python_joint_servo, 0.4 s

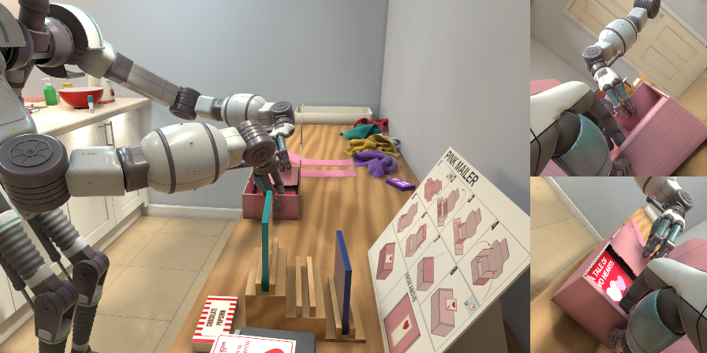R joints 76 34 -58 83 89 -58 -69, 799 -64 50, 29 12 -95, -8 99 10, 4, tips 21 44 153, 29 68 154, 6 69 154. L joints 69 42 -48 76 122 -60 -96, 797 165 85, 29 -49 -82, 11 87 -48, 20, tips 23 -36 151, 29 -73 152, 6 -79 152. Torso joints 479. Base. Camera 935 -1097 476, -15 94 -32, 99 16 -1
right.servo_j([1.320, 0.600, -1.017, 1.440, 1.559, -1.005, -1.210])
right.gripper.move(0.004)
right.move_thumb(0.021, 0.044, 0.153)
right.move_index(0.029, 0.068, 0.154)
right.move_middle(0.006, 0.069, 0.154)
left.servo_j([1.197, 0.728, -0.834, 1.320, 2.135, -1.054, -1.681])
left.gripper.move(0.020)
left.move_thumb(0.023, -0.036, 0.151)
left.move_index(0.029, -0.073, 0.152)
left.move_middle(0.006, -0.079, 0.152)
torso.move(0.479)
base.move(0.000, 0.000, 0.000)

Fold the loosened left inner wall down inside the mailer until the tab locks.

right.servo_j([1.320, 0.600, -1.017, 1.441, 1.559, -1.004, -1.209])
right.gripper.move(0.000)
right.move_thumb(0.023, 0.063, 0.146)
right.move_index(0.029, 0.055, 0.149)
right.move_middle(0.006, 0.063, 0.151)
left.servo_j([1.252, 0.761, -0.938, 1.385, 2.008, -0.964, -1.552])
left.gripper.move(0.001)
left.move_thumb(0.023, -0.041, 0.150)
left.move_index(0.030, -0.067, 0.152)
left.move_middle(0.006, -0.072, 0.153)
